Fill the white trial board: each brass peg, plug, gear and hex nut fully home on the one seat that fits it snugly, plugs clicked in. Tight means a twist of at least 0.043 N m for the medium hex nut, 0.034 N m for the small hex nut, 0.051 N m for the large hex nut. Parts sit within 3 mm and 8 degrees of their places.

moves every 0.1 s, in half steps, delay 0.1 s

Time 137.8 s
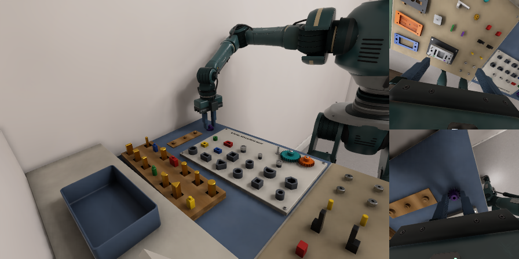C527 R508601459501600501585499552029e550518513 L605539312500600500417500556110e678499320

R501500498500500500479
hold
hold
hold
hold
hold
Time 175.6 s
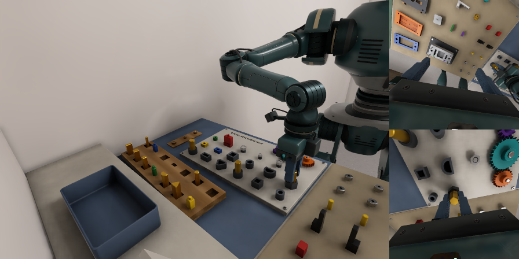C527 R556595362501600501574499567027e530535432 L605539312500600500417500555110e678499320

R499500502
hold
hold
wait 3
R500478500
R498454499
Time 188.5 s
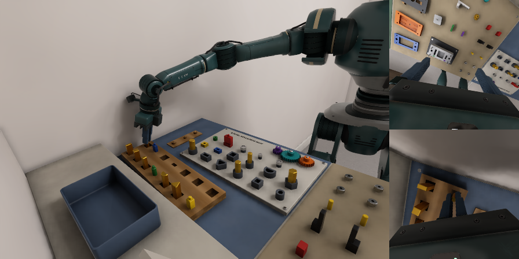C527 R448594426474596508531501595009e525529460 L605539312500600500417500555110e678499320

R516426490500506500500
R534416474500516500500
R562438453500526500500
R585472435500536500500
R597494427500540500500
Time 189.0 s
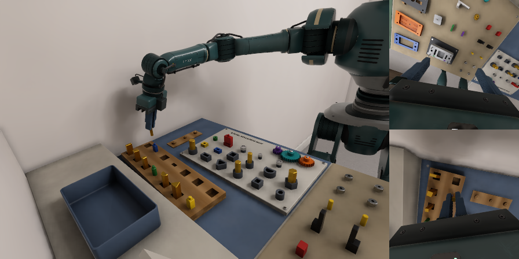C527 R460578417476596512547501588009e525524464 L605539312500600500417500555110e678499320

R599500424500542500500
R601502425500542500500
R602502424498542499500e496500455
R601500422498542499500e498496449
R601500422498542499500
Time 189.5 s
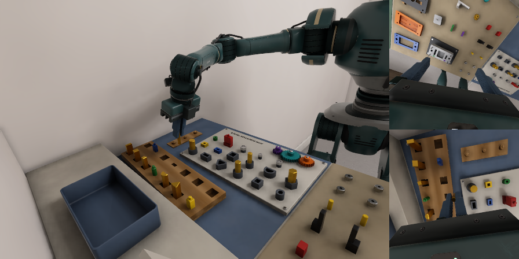C527 R486578397482596520576501565009e525524455 L605539312500600500417500556110e678499320

R601502425500542500500
R602502424500542500500
R602500424498542499500
R602500424498542499500
R599500424498542499500e517494426
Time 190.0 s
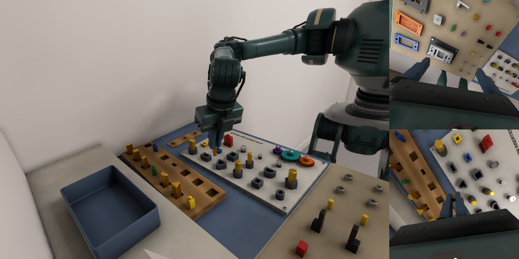C527 R513578377491597525595501532009e527526438 L605539312500600500417500555110e678499320

R601500422500542500500e522488423
R601500422500542500500e528484419
R599504424500542500500e533492426
R589514431497538500500e533504431
R576532443497530500500
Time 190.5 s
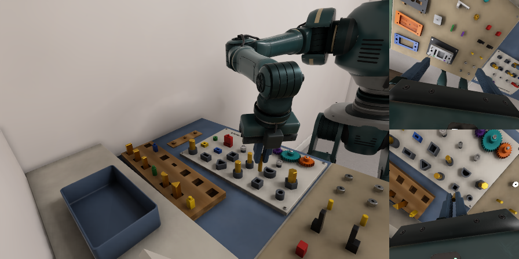C527 R539580357501596526600500495009e535524418 L605539312500600500417500556110e678499320

R545544467500518500500
R520544485498508499500
R503530497
hold
hold
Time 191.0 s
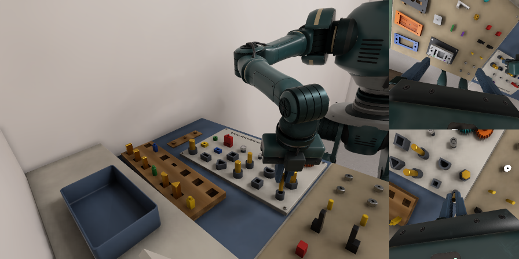C527 R545588353504597525599500486009e538529413 L605539312500600500417500556110e678499320

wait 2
R499502502
R499506502501500498500
R500510500
R500512500501500498500
R500512500
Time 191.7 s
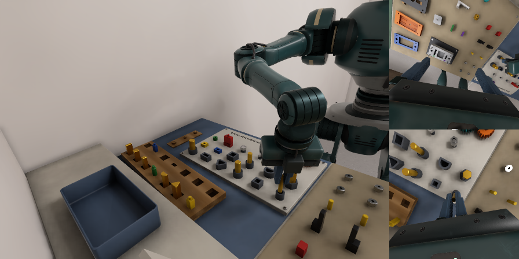C527 R545590353504596526599499486009e538529413 L605539312500600500417500555110e678499320

R500512500
R499514502
R499512502
R499512502500500500500
R499512502
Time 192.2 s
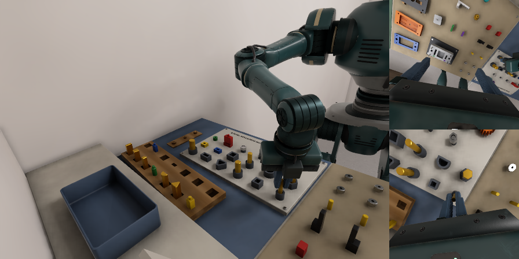C527 R545593353505596526599499486009e539531413 L605539312500600500417500555110e678499320

R499510502
R499508502
hold
hold
R500500500500500500500
hold
hold
hold
R500500500500500500510
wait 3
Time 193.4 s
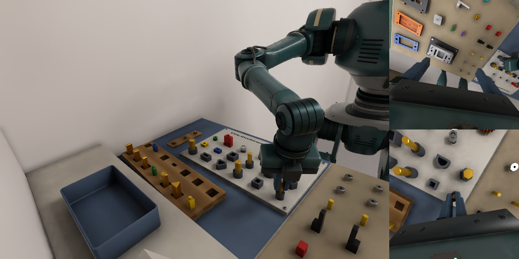C527 R545594353505596526599498486009e539531413 L605539312500600500417500555110e678499320

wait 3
R500500500
hold
hold
R498486499494500501500
R500470497486500501500
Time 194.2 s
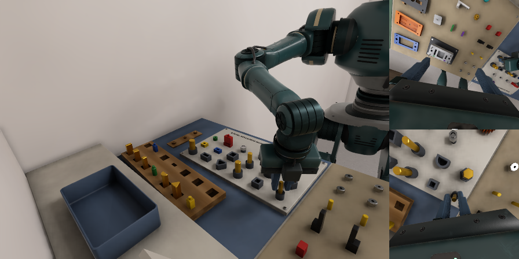C527 R545594353505597526599498486019e538531414 L605539312500600500417500556110e678499320

R498452493473500504500
R499444492465500505500
R499452492471500504500
R499470494480500502500
R501486496
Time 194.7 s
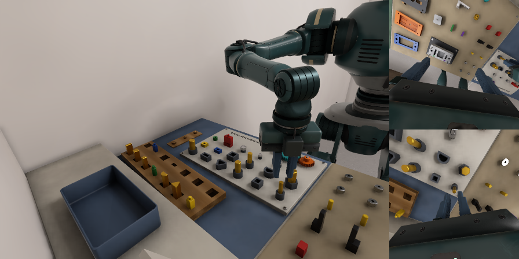C527 R545582351502600503599499487019e532527424 L605539312500600500417500556110e678499320

R500496500497502500500
hold
hold
B500500501
B503496510
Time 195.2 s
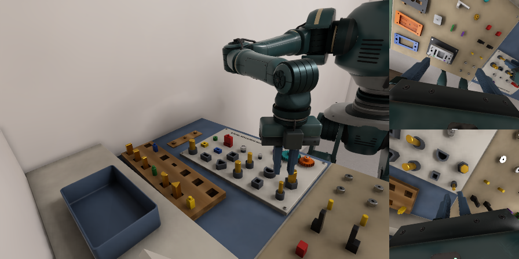C527 R545581351501600500599499486019e531526425 L605539312500600500417500555110e678499320

B508488527
B515480545
B519475557
B521473563
B520474562
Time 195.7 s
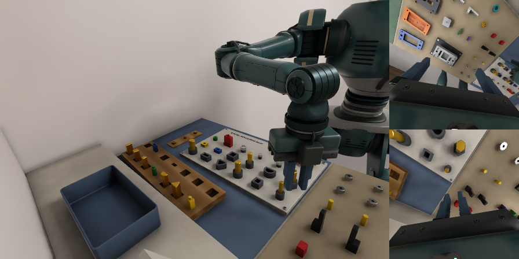C527 R547581333501600500600498502019e522526404 L613539304500600500409500541110e684499324

B517478553
B512484538
B506492519
hold
hold
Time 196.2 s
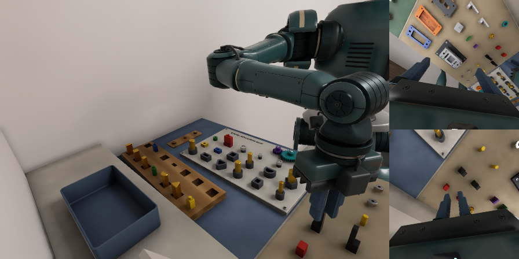C527 R551581320501600500599499514019e518526387 L620539299500600500405500530110e688499327

hold
hold
hold
hold
R480500509500510500511
R455502520500522500500
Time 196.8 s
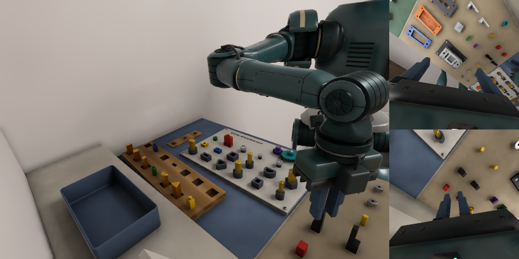C527 R550581321501600500599499511022e517526388 L620539299500600500405500530110e688499327

R424506536500536500500
R401508545500548500500
R388510550500556500500
R387510552501556498500
R387512552501556498500
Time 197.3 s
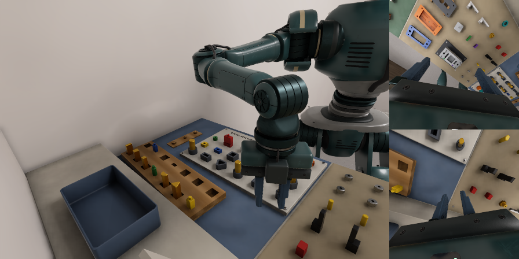C527 R525583332502600500595498469030e507527405 L620539299500600500405500530110e688499327

R385510551500556500500
R387510552502554501500
R390510552502554501500
R407508543502546501500
R429508532500534500500
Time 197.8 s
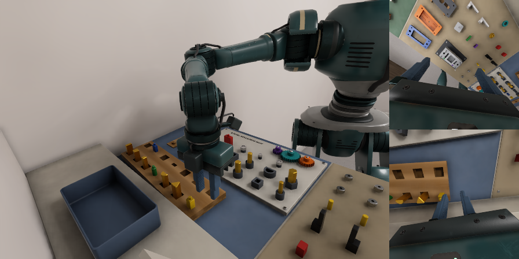C527 R496586345502600500570499428030e502527419 L620539299500600500405500530110e688499327

R458514520500520500500
R481518508
R494512501500502503500
hold
R503502500500500500500
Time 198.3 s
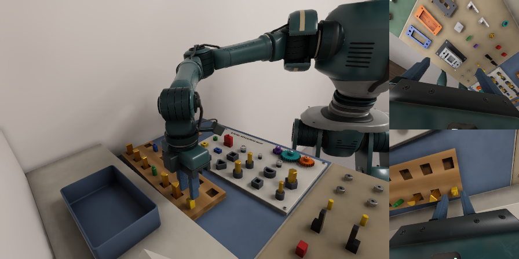C527 R490589347501600500563499422030e502528421 L620539299500600500405500530110e688499327

R500500500
R500500500
hold
hold
hold
R498514499500504500500
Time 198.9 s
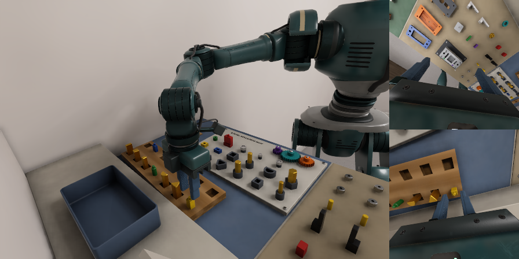C527 R490589347502600500563499422030e502528421 L620539299500600500405500530110e688499327

R498528499500506500500
R500536500
R500536500500502500500e501502498
R500528500
R501516498
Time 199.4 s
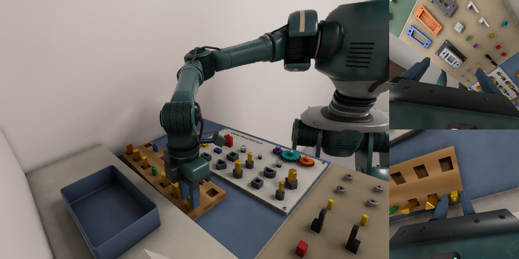C527 R490597347502600500560499420030e502529420 L620539299500600500405500530110e688499327

R500508500
hold
hold
R500500500498500499478
hold
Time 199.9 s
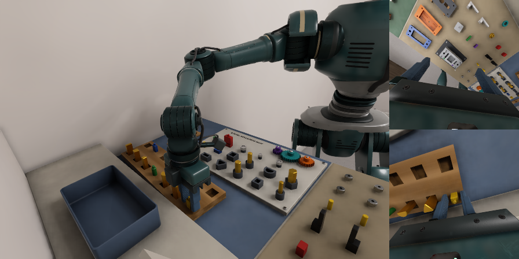C527 R490598347502600499560498420027e502530420 L620539299500600500405500530110e688499327

hold
hold
hold
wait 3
R500476500
R501448506
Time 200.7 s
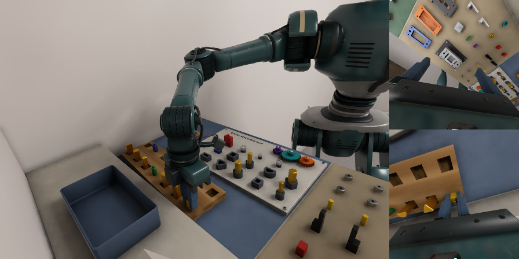C527 R490598347502600499560498420015e502529420 L620539299500600500405500530110e688499327

R504424529
R510422560500498500500
R515448595500496500500
R518480619
R521498632501496498500
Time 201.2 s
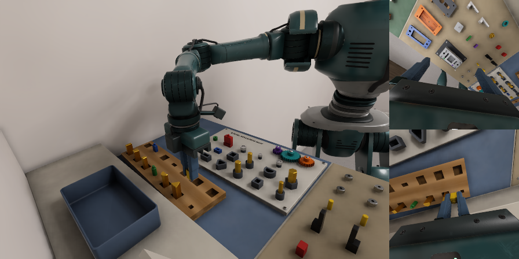C527 R492582362501600498562498421015e500523441 L620539299500600500405500530110e688499327

R524500631501494498500
R524500634501494498500
R523500633501494498500
R521502632e557472620
R522504627501496498500e568478616
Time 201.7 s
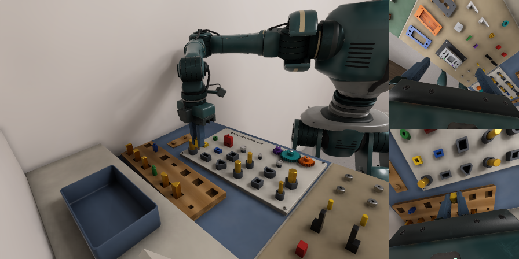C527 R498581397501600498565498424015e510516474 L620539299500600500405500530110e688499327

R521520616501496498500e569480596
R518538601501496498500e563480575
R510550563e535488536
R504550524e506496505
R501534506
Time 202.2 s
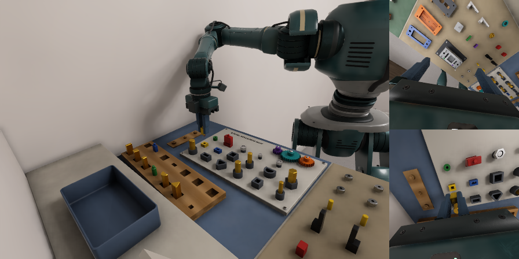C527 R502589421502600499567498426015e521513490 L620539299500600500405500530110e688499327

R500512500
hold
R500500500
hold
hold
hold
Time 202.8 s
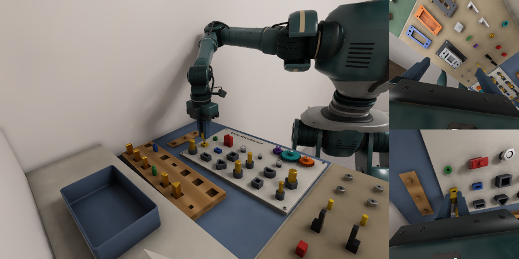C527 R501592421502600499567498426015e521513489 L620539299500600500405500530110e688499327

R500502500
R498506499
R498510499500500503500
R500512500
R500510500
R500510500
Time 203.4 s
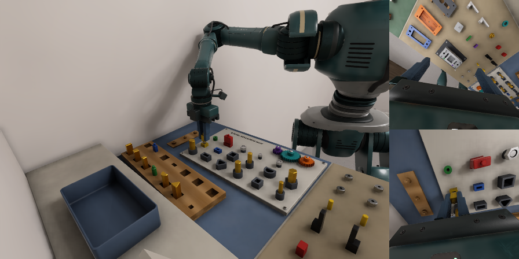C527 R501595421500600499567499426015e520513489 L620539299500600500405500530110e688499327

R500512500
R500514500
R500516500
R500518500
R500520500
